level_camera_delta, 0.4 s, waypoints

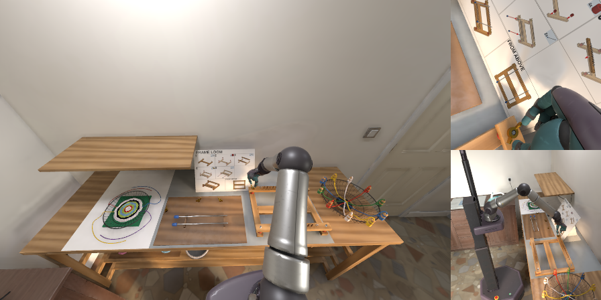R 183 781 656, 12 98 -15, -56 19 81, 13, tips 15 27 125, 15 67 126, 7 44 75, -10 40 66, -21 39 60. Base. Camera 888, 0 60 80, 100 0 0

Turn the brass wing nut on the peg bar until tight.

R502524500500459502499t500500500i500500500m500500499r500500499l500500500 B500500500
